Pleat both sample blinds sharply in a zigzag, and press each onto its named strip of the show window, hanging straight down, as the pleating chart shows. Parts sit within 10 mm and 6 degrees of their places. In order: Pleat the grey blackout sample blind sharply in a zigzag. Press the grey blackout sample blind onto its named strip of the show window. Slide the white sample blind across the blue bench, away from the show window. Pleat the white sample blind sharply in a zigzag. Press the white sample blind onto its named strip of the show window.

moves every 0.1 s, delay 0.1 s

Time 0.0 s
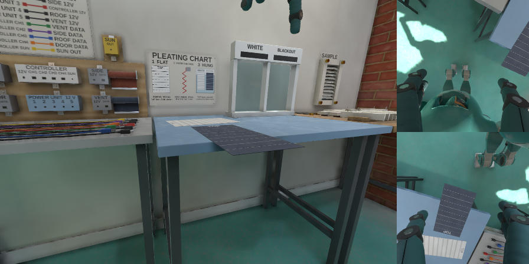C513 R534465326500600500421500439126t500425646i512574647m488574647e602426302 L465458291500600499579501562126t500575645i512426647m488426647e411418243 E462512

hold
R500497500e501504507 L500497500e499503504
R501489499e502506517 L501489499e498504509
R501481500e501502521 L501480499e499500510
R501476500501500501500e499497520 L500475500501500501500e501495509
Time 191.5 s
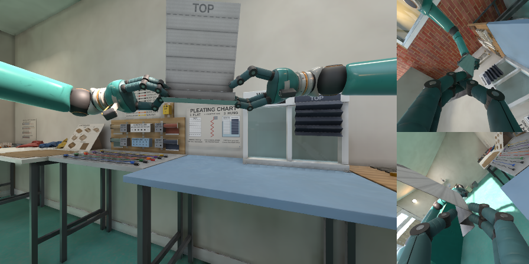C501 R522475349401510508513572568019t500481645i512518646m488518647e618484281 L478477347599492489514568572000t500502643i512499645m488498645e388470287 E500500

R499503502511497502500t500504500m500494500
R499502501508498501500t500504500i500495500m500494500
R500500500505499500500t500504500i500495500m500494499
Rt500504500i500495500m500494499
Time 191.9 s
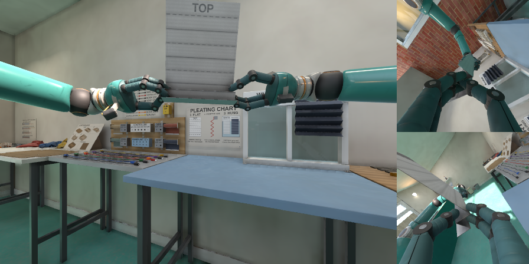C501 R522476350400506506508562578008t500486645i512512647m488511647e617487282 L478477347599492489514568572000t500502643i512499645m488498645e388470287 E500500

Rt500504500i500495500m500494500
Rt500504500i500495500
Rt500504500i500495500
Rt500504501
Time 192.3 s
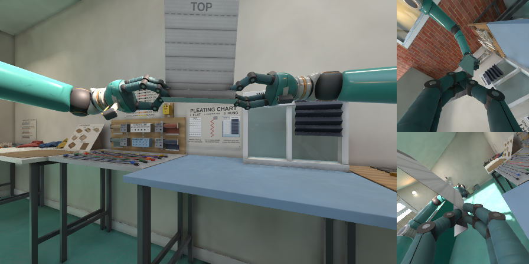C501 R522476350400506506508561579000t500491645i512506647m488505647e617487282 L478477347599492489514568572000t500502643i512499645m488498645e388470287 E500500

Rt500506497i500495497m500494497
Rt500518489i500485492m500483491
Rt500528480i500477486m500474485
Rt500529480i500476486m500474485
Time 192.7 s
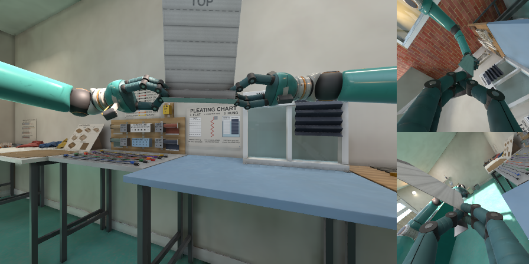C501 R522476350400506506508561579000t500495644i512502645m488502646e617487282 L479477347599492489514568572000t500502643i512499645m488498645e388470287 E500500

Rt500527481i500478487m500477486
Lt500479487i500519490m500520488
Lt500483490i500515492m500517491
Lt500492496i500507497m500508496
Lt500501500i500499500m500499500
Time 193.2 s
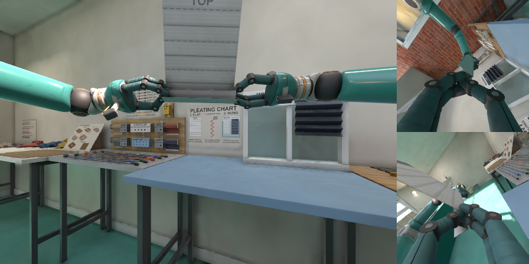C501 R521476350400506506508561579000t500496643i512501645m488501645e617487282 L479477347599492489514568572000t500502643i512499645m488498645e388470287 E500500

Lt500502500i500498500m500498500
Lt500503500i500497500m500497500
Lt500504500i500496500m500496500
L499500500t500512501i500487500m500488500
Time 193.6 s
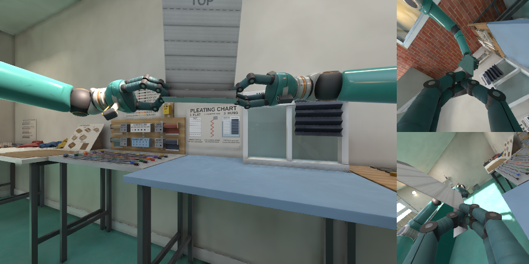C501 R522476350400506506508561579000t500496643i512501645m488501645e617487282 L479477347599492489514568572000t500505643i512497646m488496646e388470287 E500500

Lt500523501i500477500m500479500
Lt500523501i500476500m500477500
Lt500511501i500486501m500487501
Lt500502501i500497501m500497501
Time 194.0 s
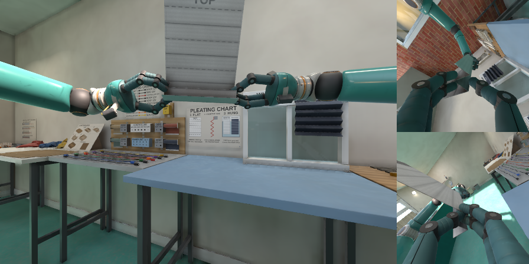C501 R522476350400506506508561579000t500497643i512501645m488501645e617487282 L478477347599492489514568572034t500526645i512475646m488475646e388470287 E500500

Lt500497501i500503501
Lt500498500m500503500
L499500500i500502500
L498500500
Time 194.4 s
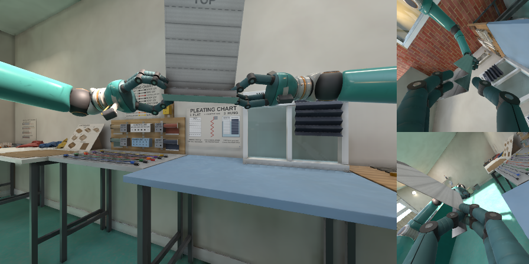C501 R522476350400506506508561579000t500497643i512501645m488501645e617487282 L478477347599492489514568572033t500525646i512476647m488475647e388470287 E500500

L494500500
L490499500
L487497500504499501500
L486495500508498501500
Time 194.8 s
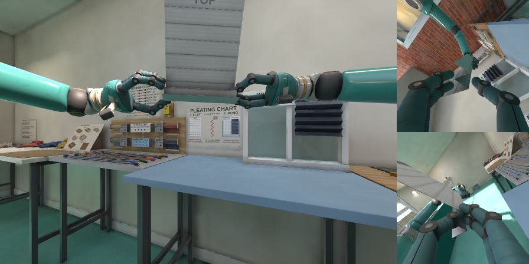C501 R522476350400506506508561579000t500497643i512501645m488501645e617487282 L475476347599492489514568572032t500525645i512476647m488476646e386469286 E500500

L489491502515496502500
L494487503522493503500
L498484504526491504500e491487489
L498485503526491504500
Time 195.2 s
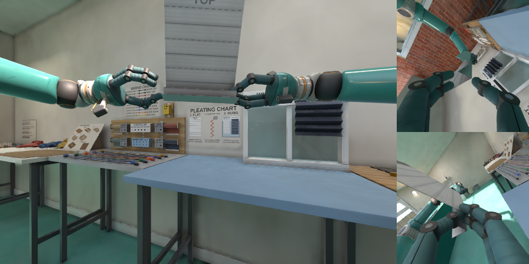C501 R522476350400506506508561579000t500497643i512501645m488501645e617487282 L471472348600498495505548588032t500525645i512476647m488476646e383466282 E500500

L498488503521493503500
L499491502515495502500
L500495502508497502500
L500498501503499501500
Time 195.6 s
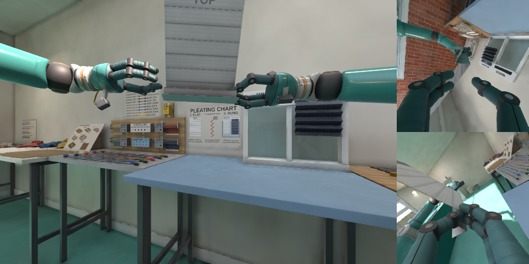C501 R522476350400506506508561579000t500497643i512501645m488501645e617487282 L471468349600502505495521598032t500525645i512476647m488476646e380463279 E500500

L500500500
hold
hold
L502497497514493500500t500495500i500505500m500505500
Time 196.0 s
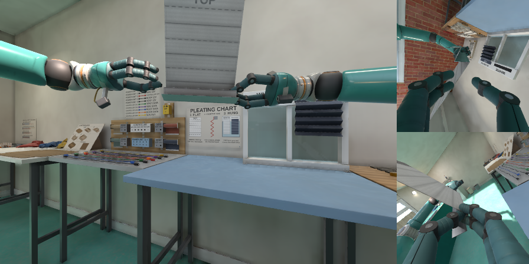C501 R522476350400506506508561579000t500497643i512501645m488501645e617487282 L471467349600503505494520598032t500525645i512476647m488476646e380463279 E500500

L505494495529486500500
L506493492537482501500i500505500
L507494493537481501500t500495500i500506500m500505500
L510496496524487501500t500495500i500505500m500505500
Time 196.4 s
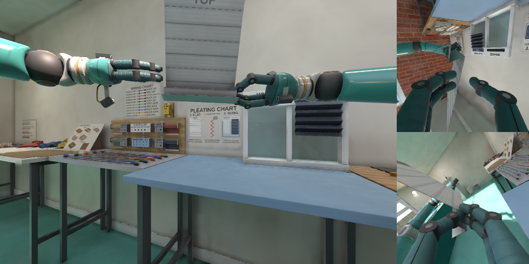C501 R522476350400506506508561579000t500497643i512501645m488501645e617487282 L473465347596495529471472592021t500520645i512482647m488481646e373467270 E500500

L513499500i500506500m500505500
L511500501t500495500i500506500m500505500
L507501500t500495500i500506500m500505500
Lt500495500i500506500m500505500
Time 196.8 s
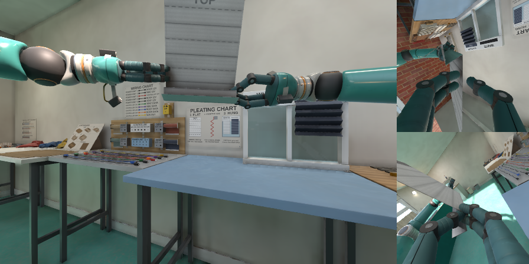C501 R522476350400506506508561579000t500497643i512501645m488501645e617487282 L478464347594493532467465588009t500514645i512488647m488487647e374469271 E500500

Lt500495500i500506500m500505500
Lt500495500i500506500m500505500
Lt500495500m500505500
Rt500526483m500477486 Lt500499500i500502499m500503500
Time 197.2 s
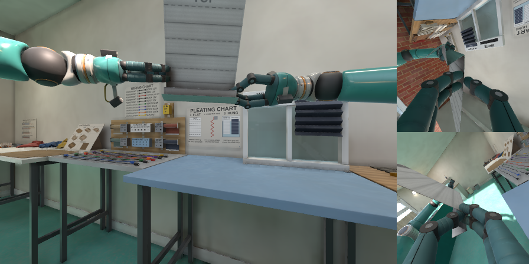C501 R522476350400506506508561579000t500497643i512501645m488501645e617487282 L478464347594493532467466588000t500509646i512493648m488492647e374469272 E500500

Lt500488493i500511494m500509495
R500501500 L500500501497500500500t500476485i500521488m500518490
R500501500499500500500 L500500502493500500500t500468477i500527483m500524485
R500502500498500500500 L500501503487500500500i500526484
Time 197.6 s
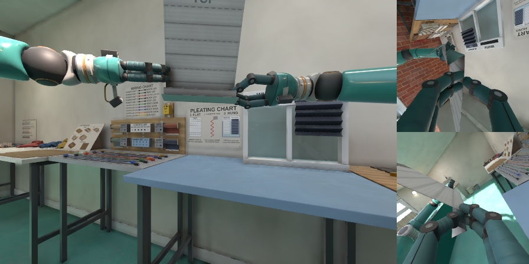C501 R522476350400506506508562578000t500496643i512501645m488500645e617487282 L478464348594495532468470590000t500507645i512495646m488494645e374468272 E500500

R500503500497500500500 L500502504480499499500t500470479i500526485m500523487e502480500
R500505500496500500500 L500502506472499499500
R500505499495500499500 L500503507466499499500
R501507499494500499500 L500507508461499500500
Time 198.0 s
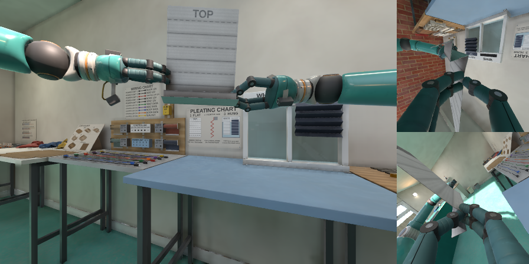C501 R522479350400507505509566574000t500497643i512501645m488500645e617488282 L478467350594507533467507594000t500507644i512495646m488494645e376459272 E500500

R501505500494500499500 L501507509456499499500
R500507500494501499500 L501509510452499499500
R500507500493501499500 L500512510448499499500
R500507500493500499500 L500514509446499499500
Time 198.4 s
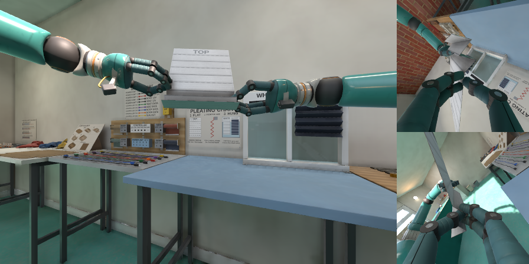C501 R522482350401509506511573568000t500497643i512501645m488500645e617487282 L478471353594525522467566567000t500507644i512495646m488494645e384449277 E500500

R500507500493500500500 L500516509446499500500e529487522
R500507500493500500500i500478486m500477485 L500517507447499500500e531493524
R500507500493500499500 L501517505448498499500e529501524
R500505500493500499500 L501516503450498499500
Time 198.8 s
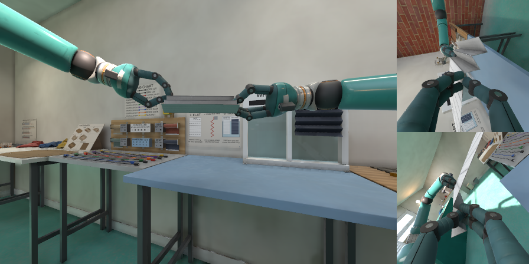C501 R522484350401511505512580559000t500497643i512501645m488500645e617487282 L477477356595532499468595500000t500507644i512495646m488494645e396445287 E500500

R500505499494500499500 L501515501453499500500
R500506499494500499500 L501515500458500500500
R500505500495500500500 L501512499463500499500
R500503500496501500500 L500511498469499499500
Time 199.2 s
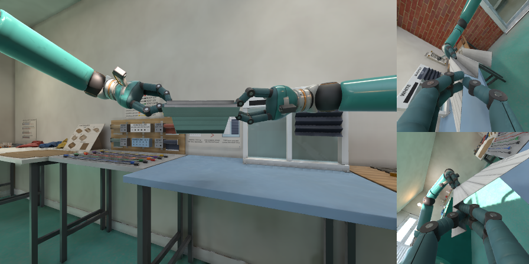C501 R522487350401512504513585552000t500497643i512501645m488500645e617486282 L478483356595525481469576443000t500507644i512495646m488494645e405452296 E500500

R500503500497501500500 L501509498476499500500
R500501500498500500500 L503505498484500500500
R500501501 L506503499490501500500
L510501500495501500500
